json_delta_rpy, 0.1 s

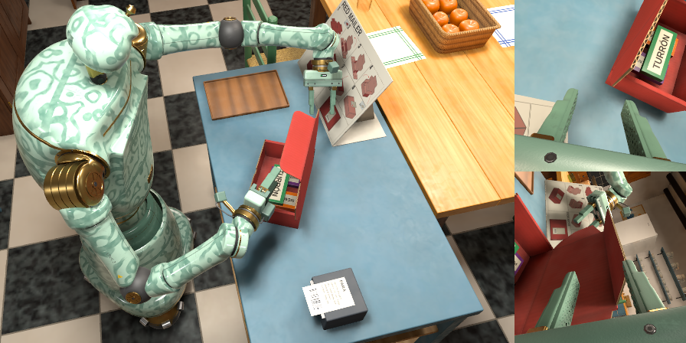R 536 -96 226, 42 91 -2, 9 -2 100, 50. L 664 215 160, 6 -64 -77, -100 -9 -1, 50. Base. Camera 557 -774 1213, -6 58 -82, 100 9 -1

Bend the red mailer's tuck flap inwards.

{"right": {"position": {"x": -1.2, "y": -23.9, "z": -1.1}, "rotation": {"roll": 0.0, "pitch": 2.7, "yaw": -1.4}}}
